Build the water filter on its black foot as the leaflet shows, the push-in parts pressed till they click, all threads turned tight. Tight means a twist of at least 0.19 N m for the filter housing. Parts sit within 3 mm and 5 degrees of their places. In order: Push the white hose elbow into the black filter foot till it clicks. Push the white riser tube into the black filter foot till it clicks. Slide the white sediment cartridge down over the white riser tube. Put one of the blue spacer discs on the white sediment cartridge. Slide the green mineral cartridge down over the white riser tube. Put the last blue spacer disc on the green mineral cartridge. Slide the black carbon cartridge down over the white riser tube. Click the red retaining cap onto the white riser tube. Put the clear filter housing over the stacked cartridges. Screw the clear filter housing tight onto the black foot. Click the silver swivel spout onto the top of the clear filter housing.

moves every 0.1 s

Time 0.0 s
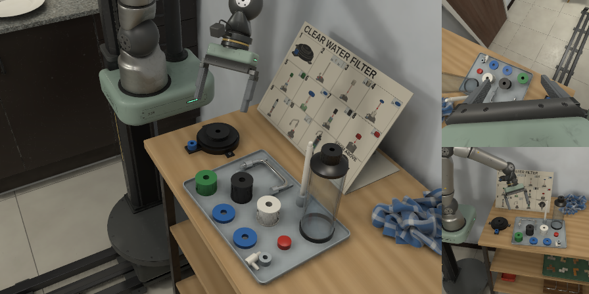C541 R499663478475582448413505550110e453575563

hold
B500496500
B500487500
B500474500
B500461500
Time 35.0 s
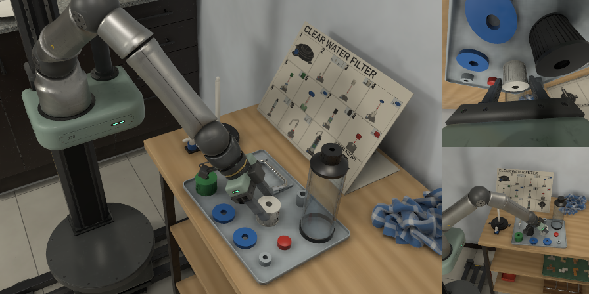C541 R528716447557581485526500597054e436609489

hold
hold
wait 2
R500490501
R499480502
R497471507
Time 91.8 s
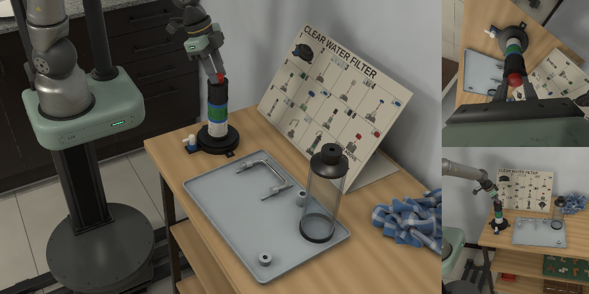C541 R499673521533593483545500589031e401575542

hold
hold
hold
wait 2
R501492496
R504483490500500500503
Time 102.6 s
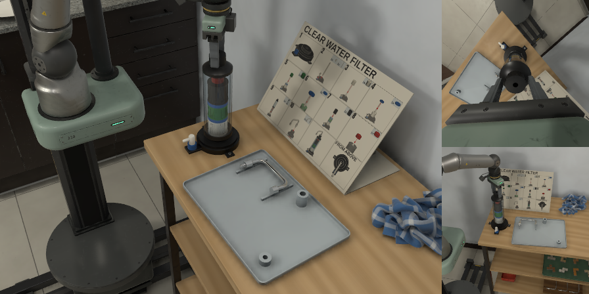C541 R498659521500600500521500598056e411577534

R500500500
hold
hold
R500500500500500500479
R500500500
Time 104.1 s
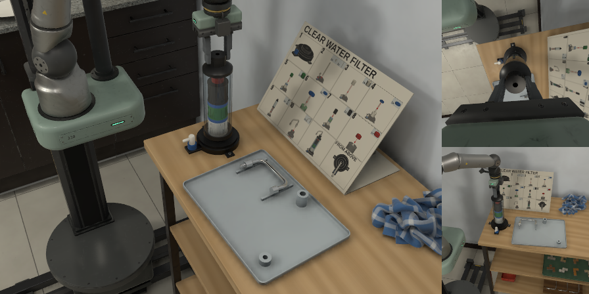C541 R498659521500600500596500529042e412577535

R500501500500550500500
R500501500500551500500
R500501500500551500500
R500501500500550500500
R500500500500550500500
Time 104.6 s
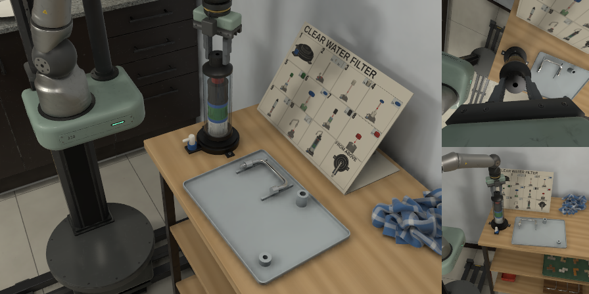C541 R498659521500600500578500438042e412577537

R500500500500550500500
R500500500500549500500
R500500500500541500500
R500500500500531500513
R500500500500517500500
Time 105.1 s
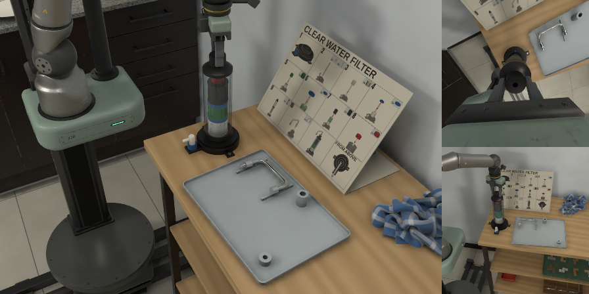C541 R498659521500600500515500401055e412577538

hold
hold
R500500500500497500500
R500500500500484500500
R500500500500469500500
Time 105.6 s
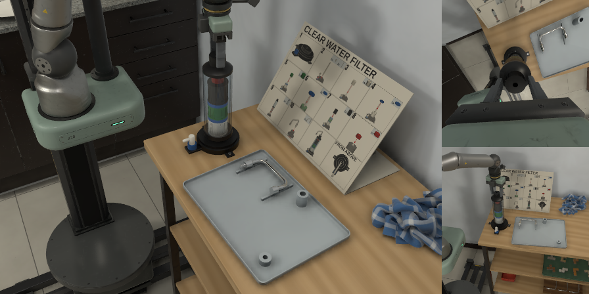C541 R498659521500600500530500405055e412577538

R500500500500457500500
R500501500500450500500
R500501500500448500500
R500500500500448500500
R500500500500447500500
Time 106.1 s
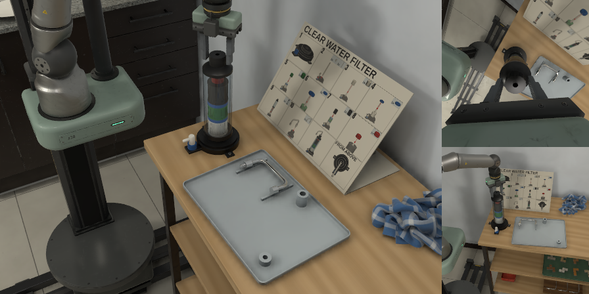C541 R498659522500600500595500469055e412577537

R500500500500447500500
R500500500500447500500
R500500500500447500500
R500500500500447500500
R500500499500447500500
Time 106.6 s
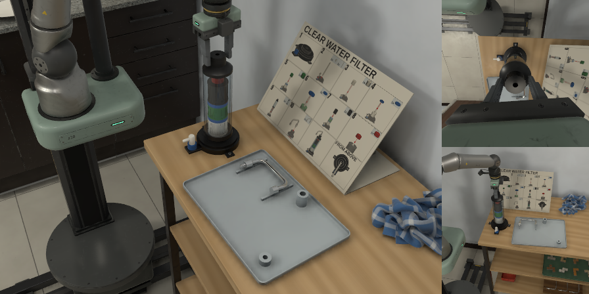C541 R498659521500600500576500565055e411577535

R500500500500447500500
R500500500500447500500
R500500500500447500500
R500500500500447500500
R500500500499447500500
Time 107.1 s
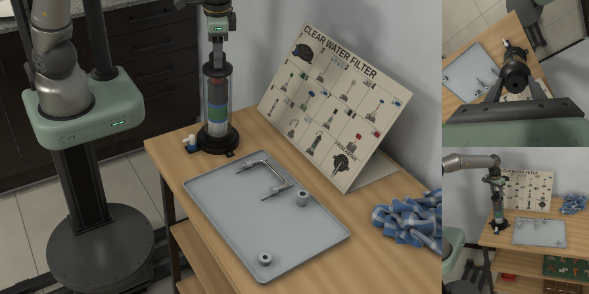C541 R498659521500600500485500599055e411578533

R500500500499447500500
R500500500500447500500
R500500500500447500500
R500500500500447500500
R500500500500447500500
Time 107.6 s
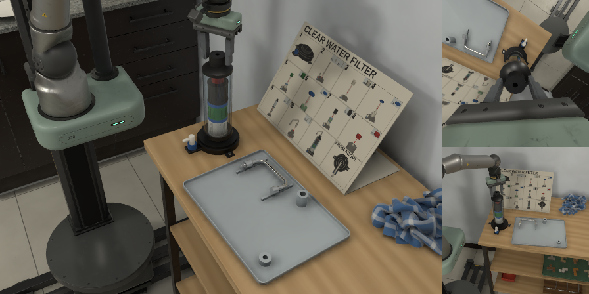C541 R498659521500600500408500539055e411578531

R500500500500447500500
R500500500500447500500
R500500500500447500500
R500500500500447500500
R500500500500447500500
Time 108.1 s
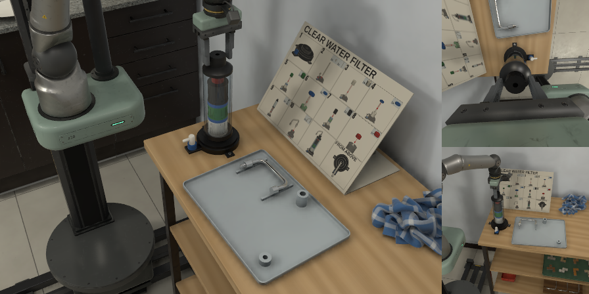C541 R498659521500600500418500442055e411578529

R500500500500449500500
R500500500500457500500
R500500500500467500500
R500500500500482500500
hold
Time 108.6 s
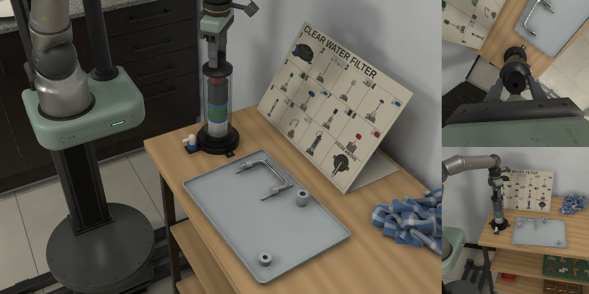C541 R498659521500600500466500406055e411579526

hold
hold
R500500500500500500480
hold
hold
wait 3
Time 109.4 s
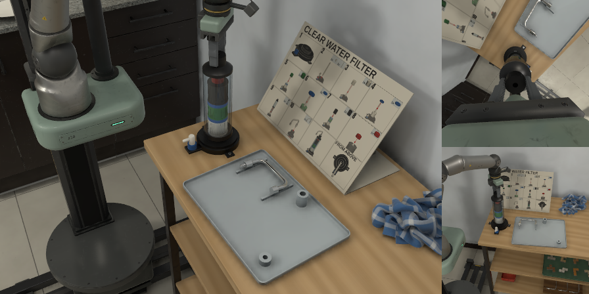C541 R498659521500600500466500406042e411578527

hold
R500500500500500499492
R500500500500509499500
R500500500500524500500
R500500500500537500500
R500500500500547500500
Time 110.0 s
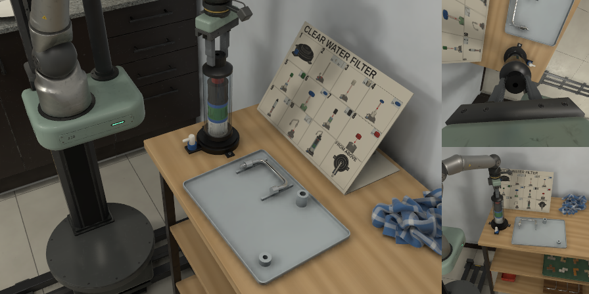C541 R498659521500600500430500429042e411578528

R500500500500551500500
R500500500500552500500
R500500500500553500500
R500500500500553500500
R500500500500553500500
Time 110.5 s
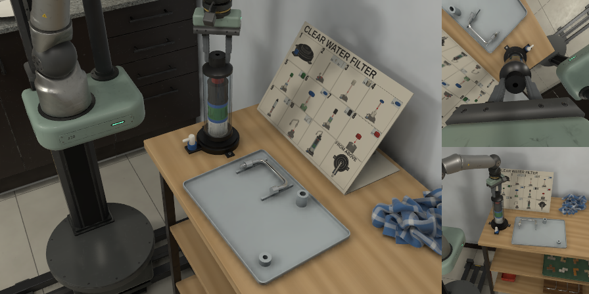C541 R498659521500600500402500521042e411578530

R500500500500553500500
R500500500500553500500
R500500500500553500500
R500500500500553500500
R500500500500553500500
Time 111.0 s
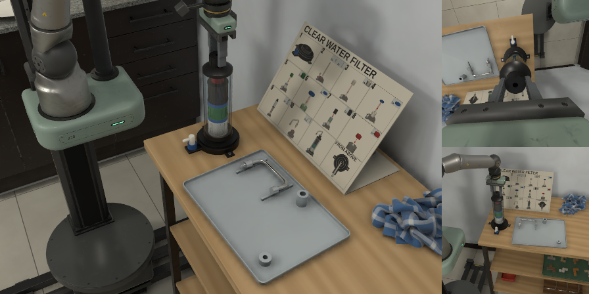C541 R498659521500600500467500594042e411578533

R500500500500553500500
R500500500500553500500
R500500500500553500500
R500500500500553500500
R500500500500553500500
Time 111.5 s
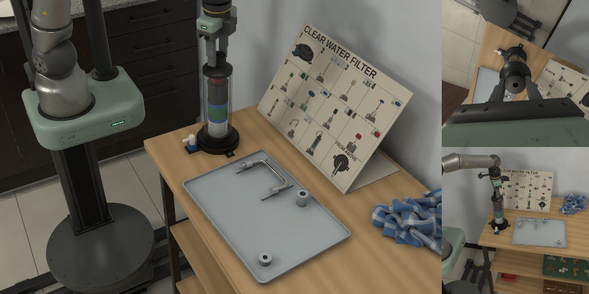C541 R498660521500600500563500578042e412577535

R500500500500553500500
R500500500500553500500
R500500500500553500500
R500500500500553500500
R500500500500553500500
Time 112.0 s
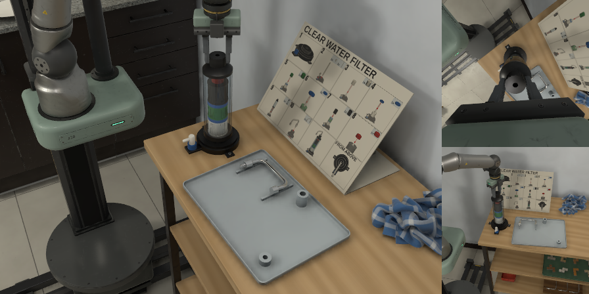C541 R498660521500600500599500488042e412577536

R500500500500553500500
R500500500500553500500
R500500500500553500500
R500500500500553500500
R500500500500548500500
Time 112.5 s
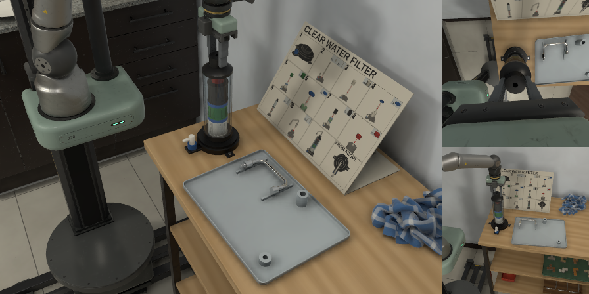C541 R498660521500600500543500410042e412577537

R500500500500538500500
R500500500500525500513
R500500500500511500500
hold
hold
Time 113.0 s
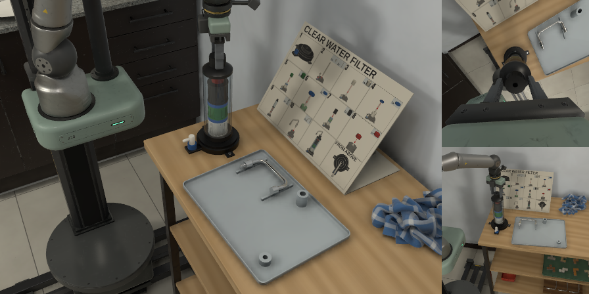C541 R498660521500600500513500401055e413577538

R500500500500492500500
R500500500500477500500
R500500500500462500500
R500500500500453500500
R500500500500449500500
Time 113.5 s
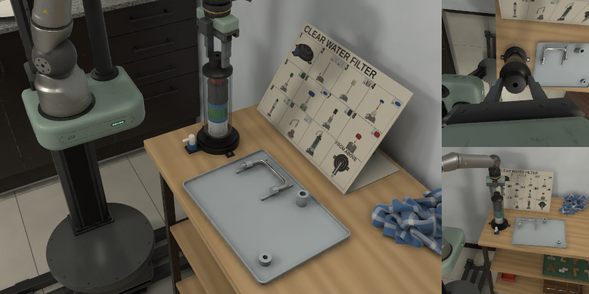C541 R498660521500600500568500427055e412577537

R500500500500447500500
R500500500500447500500
R500500500500447500500
R500500500500447500500
R500500500500447500500
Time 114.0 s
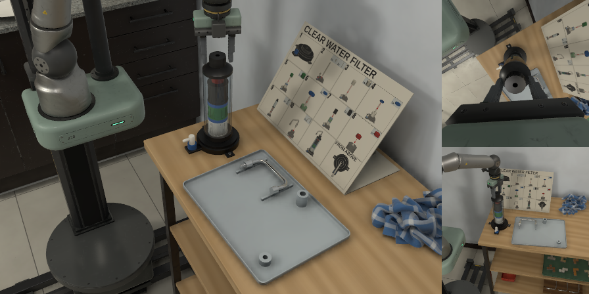C541 R498660521500600500598500519055e412577536

R500500500500447500500
R500500500500447501500
R500500500500447501500
R500500500500447500500
R500500500500447500500
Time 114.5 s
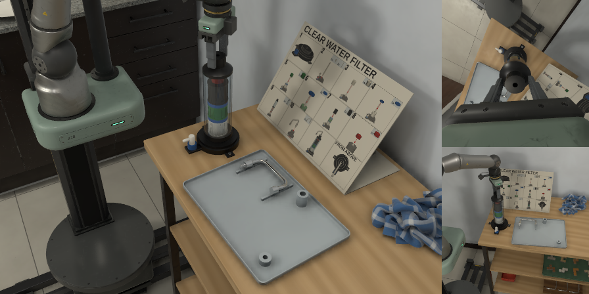C541 R498660522500600500535500594055e412578534

R500500500500447500500
R500500500500447500500
R500500500500447500500
R500501500500447500500
R500501500500447500500
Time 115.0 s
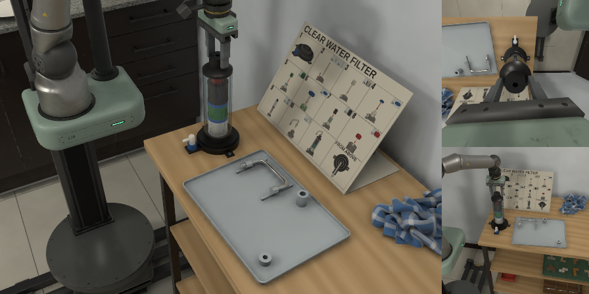C541 R498660521500600500439500579055e412578532

R500500500500447500500
R500500500500447500500
R500500500500447500500
R500500500500447500500
R500500500500447500500
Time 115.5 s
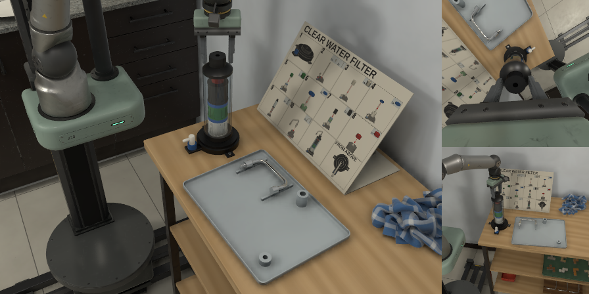C541 R498660521500600500401500489055e411578530

R500500500500447500500
R500500500500447500500
R500500500500447500500
R500500500500453500500
R500500500500462500500
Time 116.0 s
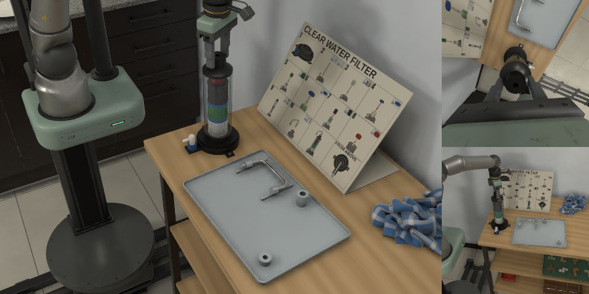C541 R498660522500600500451500413055e411578527

R500500500500475500500
R500500500500489500500
hold
hold
R500500500500500500480
